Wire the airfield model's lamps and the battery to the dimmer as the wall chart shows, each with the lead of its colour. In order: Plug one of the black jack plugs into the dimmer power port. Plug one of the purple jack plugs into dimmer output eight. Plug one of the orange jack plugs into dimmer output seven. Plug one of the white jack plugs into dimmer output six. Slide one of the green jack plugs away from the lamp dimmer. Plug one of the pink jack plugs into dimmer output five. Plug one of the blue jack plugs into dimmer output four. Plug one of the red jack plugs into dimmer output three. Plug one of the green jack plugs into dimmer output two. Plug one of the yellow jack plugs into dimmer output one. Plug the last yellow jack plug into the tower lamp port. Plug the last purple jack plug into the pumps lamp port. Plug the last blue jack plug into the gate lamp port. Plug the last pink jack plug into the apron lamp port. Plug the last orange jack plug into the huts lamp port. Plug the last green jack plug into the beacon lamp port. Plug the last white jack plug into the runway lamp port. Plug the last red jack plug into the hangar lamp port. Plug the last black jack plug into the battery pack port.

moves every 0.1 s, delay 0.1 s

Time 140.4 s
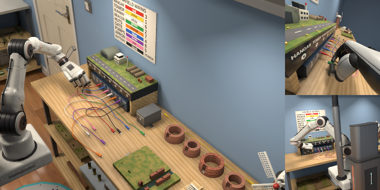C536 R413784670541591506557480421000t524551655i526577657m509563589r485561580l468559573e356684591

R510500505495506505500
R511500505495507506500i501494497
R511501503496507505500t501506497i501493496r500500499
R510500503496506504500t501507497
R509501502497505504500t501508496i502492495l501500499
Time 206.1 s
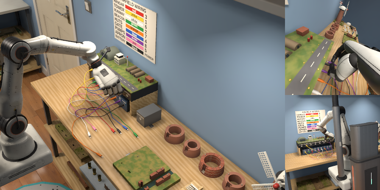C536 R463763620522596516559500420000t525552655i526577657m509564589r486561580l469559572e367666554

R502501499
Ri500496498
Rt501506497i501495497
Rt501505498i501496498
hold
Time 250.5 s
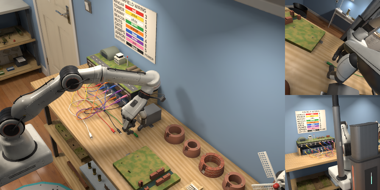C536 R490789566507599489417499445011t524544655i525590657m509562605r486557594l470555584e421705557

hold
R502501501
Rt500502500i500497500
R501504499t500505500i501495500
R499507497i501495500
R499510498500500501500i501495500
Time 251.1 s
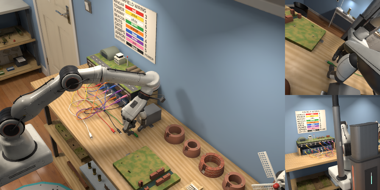C536 R490790566508599490417500445007t525546655i525587657m509562605r486557594l470555584e421705556

R501510499t500502500i501495500
R502509500t500502500i500495500
R502506500t500503500i500495500
Rt500504500i500495500
Rt500501499i500498499
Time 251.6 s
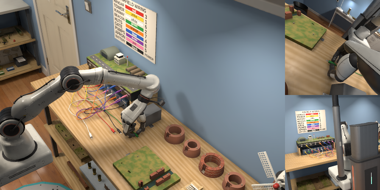C536 R490794565507599489417500445000t525550655i526580657m509562605r486557594l470555584e421706557

Rt500505497i501494496m500500497r500500497l500500498
Rt501510494i502490493m500499495r500500496l501500496
Rt501512494i502488493r500500496l501501496
Rt502512495i502488494m500500495r500500496l501501496
Rm500500495r500500496l501501496
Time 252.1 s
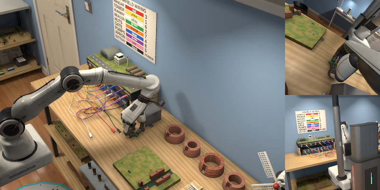C536 R490794565507599489417500445000t524552653i526578655m509561601r486557590l470556581e421706557

Rm500500496r500501496
Rm500500496r500501496l500501497
R501501501m500500496r500501496l500501497
Rm500500496r500501496l500501497
Rm500501496l500501497
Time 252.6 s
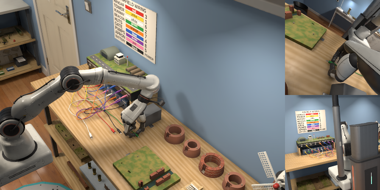C536 R490794565507599490417500445000t524552654i526577656m510562594r486558584l470558575e421706557

Rr499502498l500501498
Rm500502498r499502498l500501499
R502498500t502511496i502490495
R502494500t502510496i502491495r500502499
R501487501500498500500t502509496i502491495
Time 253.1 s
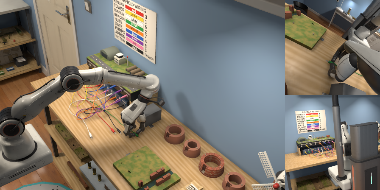C536 R490794565507599489417500444000t524552654i526577656m510564589r486560580l469559572e421706557

R498480501500496500500t501508496
R493475503499493500500i501492496
R485471505498489499500
R477469508498486499500
R471467511498485499500t501508497
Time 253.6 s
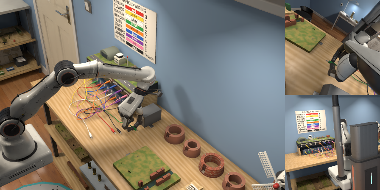C536 R486782567509599489424500436000t524552654i526578656m510564589r486561580l469559572e414696557

R467469512497485499500
R464471513497484499500
R462474514497484500500
R462477516497485500500
R462481519497484499500
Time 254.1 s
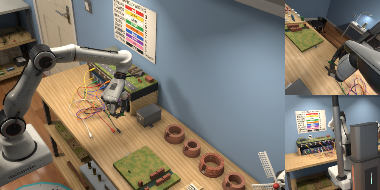C536 R468765575516598489446499416000t524552654i526578656m510564589r486561580l469559572e391676556

R460483521497484499500
R460487523498484499500
R461491525498485499500
R462493526499485499500
R463495527499484499500
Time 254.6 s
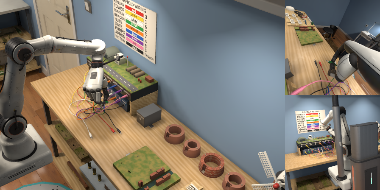C536 R447756588523597491474497403000t524552654i526578656m510564589r486561580l469559572e370666553

R464496529499484499500
R466498531499484499500
R469500533500484499500
R471501535500484498500
R475502536500485498500
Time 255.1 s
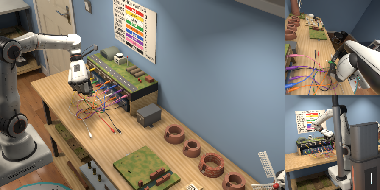C536 R428753606529596497505495400000t524552654i526578656m510564589r486561580l469559572e358663549

R478504538501484499500
R483506541501484499500
R489507543501484498500
R499510544501483498500
R511512541502483498500
